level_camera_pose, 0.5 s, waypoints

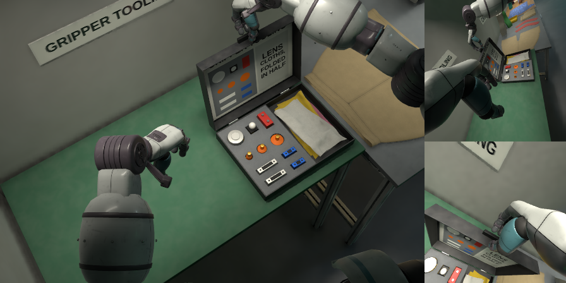R 64 1130 1031, 7 99 -11, -54 13 83, 25, tips 21 35 153, 30 81 154, 6 81 155. L -145 1047 532, 0 100 0, -45 0 -89, 60, tips 22 -18 153, 30 -98 155, 6 -98 155. Base. Camera 1490, -4 87 49, 100 4 0
R516782508507599489446513583025t500500500i500500500m500500500 L464762383500600500455500411060t500500500i500500500m500500500 B500500500

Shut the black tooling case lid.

R516784507507599489446513583025 Lt500499500
